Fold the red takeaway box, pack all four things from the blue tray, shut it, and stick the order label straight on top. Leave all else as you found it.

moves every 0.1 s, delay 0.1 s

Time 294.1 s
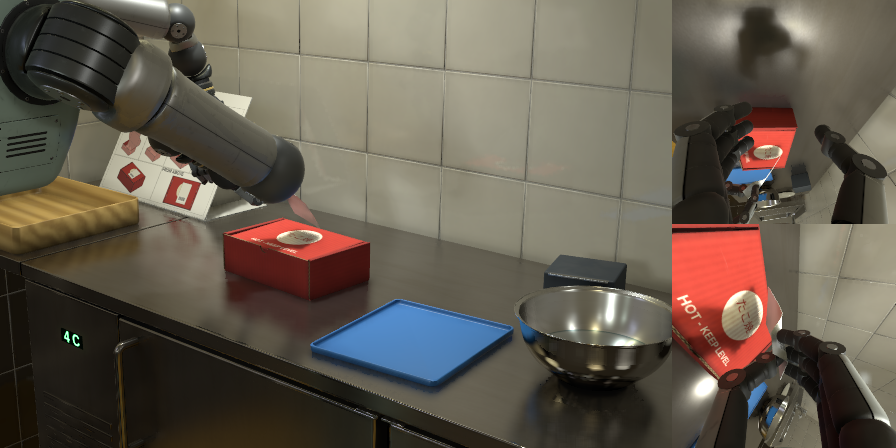C516 R473614704580550534534416542000t500494644i523502645m500507647r477504646e475581607 L444614750532594489566486574072t500546645i523456646m500456646r477457646e362524712

R504503505494497493500
R504503505494497494500
R503500502
R501499499499499499500
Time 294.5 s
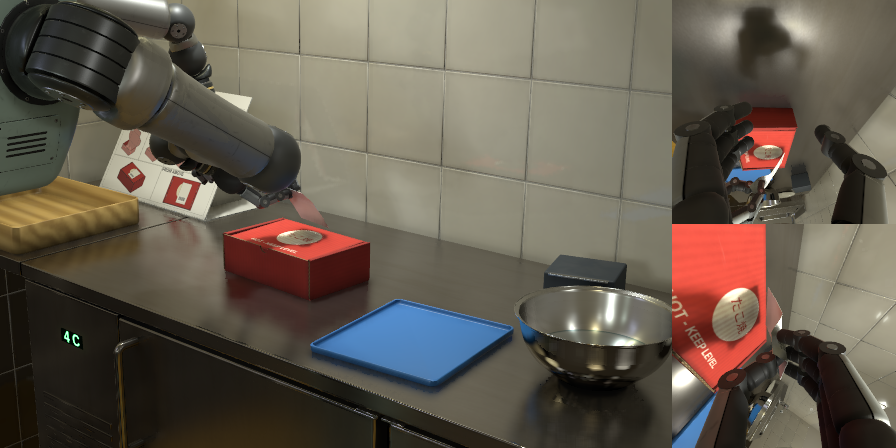C516 R475615706583545533525417550000t500494644i523502645m500507647r477504646e474578611 L444614751532594489566486574072t500546645i523456646m500456646r477457646e362524712

hold
hold
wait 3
R501499497
hold
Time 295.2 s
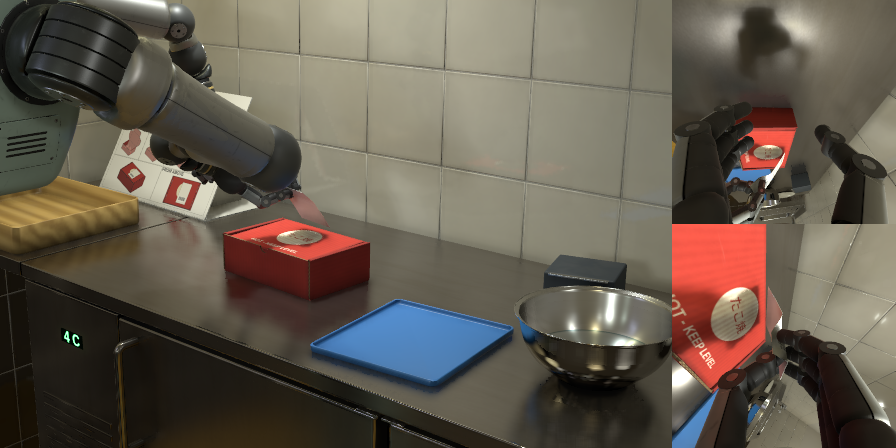C516 R475615706583545533524417551000t500494644i523502645m500507647r477504646e474578611 L444614750532594489566486574072t500546645i523456646m500456646r477457646e362524712

R500499498
hold
hold
R499503499
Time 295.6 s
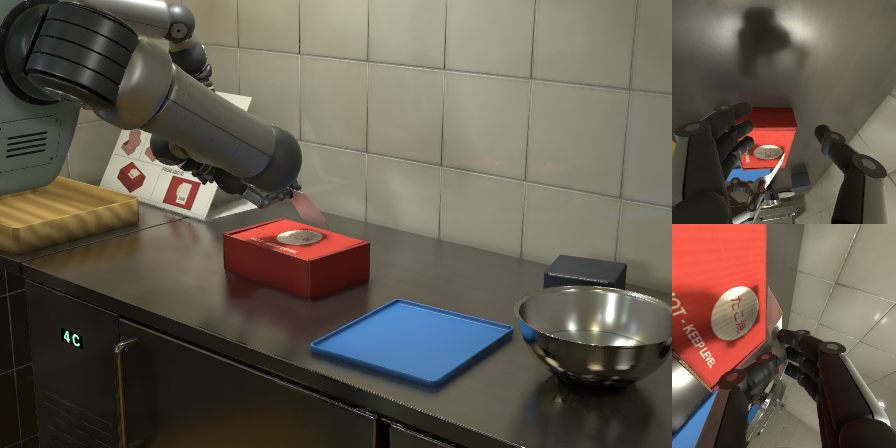C516 R475615706583545533524417551000t500494644i523502645m500507647r477504646e474578610 L444614750532594489566486574072t500546645i523456646m500456646r477457646e362524712

R499507500
R499508499
R499506499
R499506498
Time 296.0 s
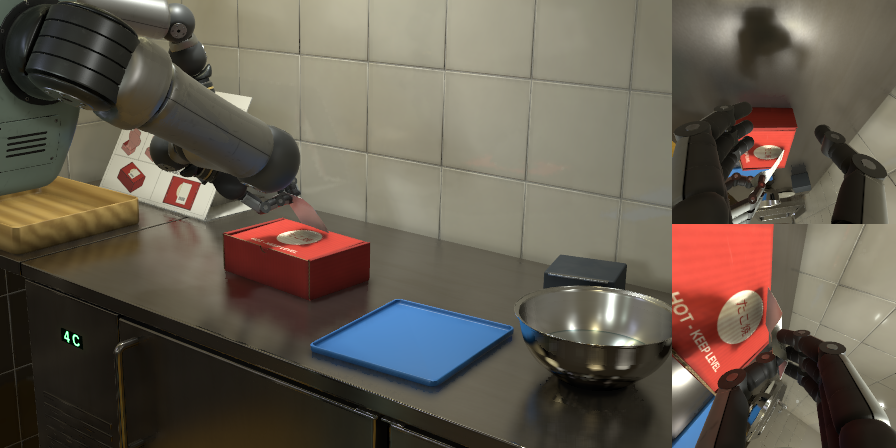C516 R475618706583544533524417551000t500494644i523502645m500507647r477504646e474578611 L444614750532594489566486574072t500546645i523456646m500456646r477457646e362524712

R499506498501501501500
R498506496502502503500
R496506495503502505500
R495507494503502506500
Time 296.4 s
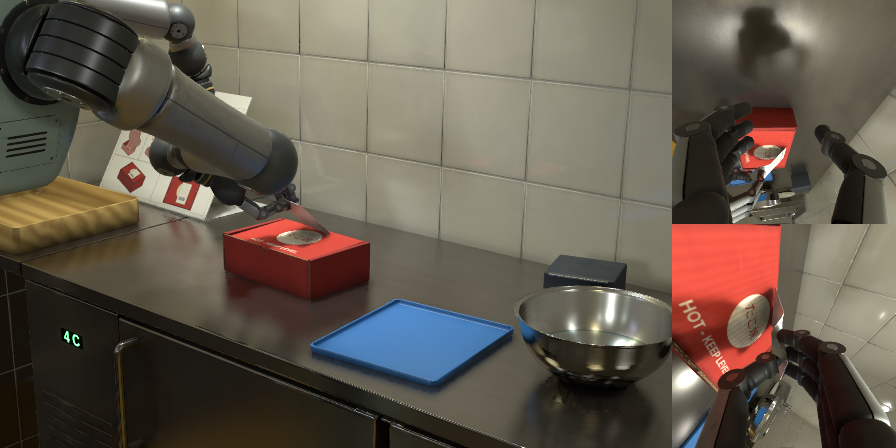C516 R474621706582546533527417549000t500494644i523502645m500507647r477504646e473579611 L444614750532594489566486574072t500546645i523456646m500456646r477457646e362524712

R495506494504502506500
R495506495504503506500
R495507495504504507500
R495508496504505508500
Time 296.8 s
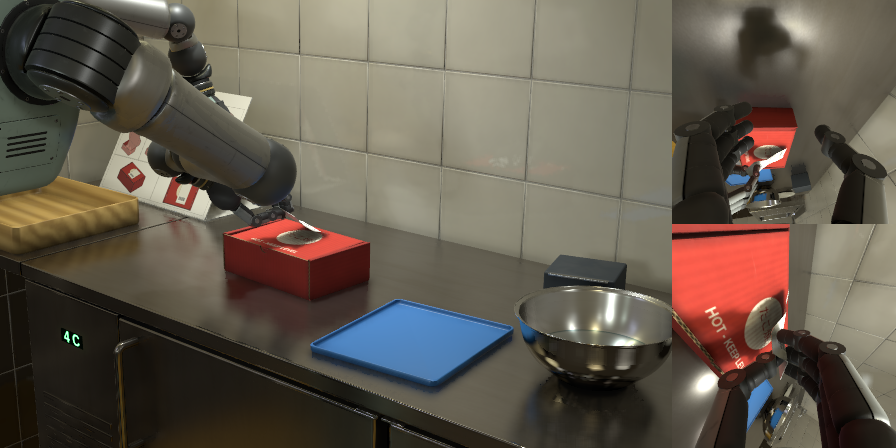C516 R472624704579552532537418543000t500494644i523502645m500507647r477504646e472582609 L444614750532594489566486574072t500546645i523456646m500456646r477457646e362524712

R496508496505505508500
R497507496505504507500
R497508496505504507500
R498508496505504507500
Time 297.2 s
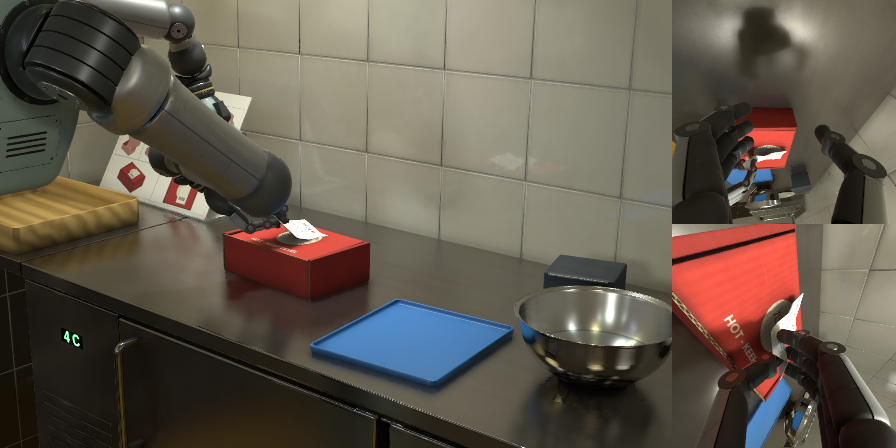C516 R470628703575559530549420534000t500494644i523502645m500507647r477504646e471586606 L444614750532594489566486574072t500546645i523456646m500456646r477457646e362524712

R498508496504504507500
R499504497502502505500
hold
hold
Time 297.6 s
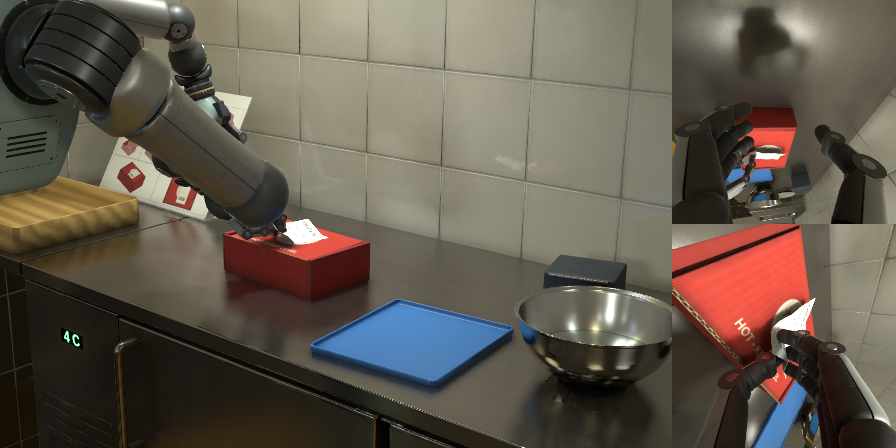C516 R469631702571564530558423528000t500494644i523502645m500507647r477505646e470589604 L444614750532594489566486574072t500546645i523456646m500456646r477457646e362524712

L512502488501500504500
L524505479502501507500
L530507473502501509500
L529507474503501509500
